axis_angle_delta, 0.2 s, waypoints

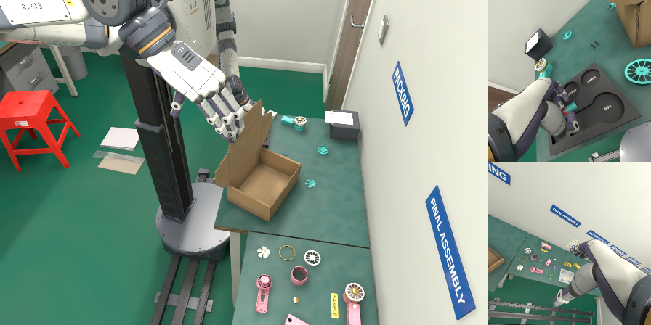R 379 -472 607, 0 0 -100, 100 0 0, 96, tips 15 -12 123, 21 106 124, 4 106 125, -13 107 122, -28 104 102. L 252 182 15, -1 -1 -100, -97 -23 1, 12, tips 17 -28 107, 17 -66 108, 6 -43 74, -10 -40 65, -22 -40 58. Base. Camera 594 -854 965, -24 64 -73, 93 36 1

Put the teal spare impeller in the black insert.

right position: 0.0 0.0 -0.1
left position: 0.0 0.0 0.2; gripper: 1.5; thumb: -0.1 0.5 0.0; index: -0.1 -0.6 0.0; middle: 0.0 0.0 0.0; ring: 0.0 0.0 0.0; little: 0.0 0.0 0.0
base: 0.0 0.0 -0.1
